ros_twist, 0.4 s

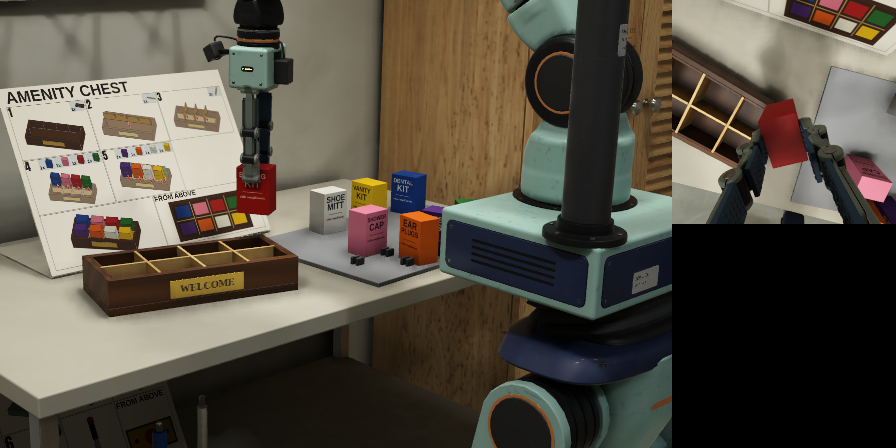R 562 70 1022, 1 1 -100, 53 -85 0, 36. Base. Camera -745 1118 1389, 71 -66 -26, -68 -74 2

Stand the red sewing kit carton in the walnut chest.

twist: {linear: {x: -0.013, y: 0.095, z: 0.006}, angular: {x: 0.00, y: -0.01, z: 0.71}}
gripper: {position: 0.032}
cmd_vel: {linear: {x: 0.000, y: 0.000}, angular: {z: 0.000}}
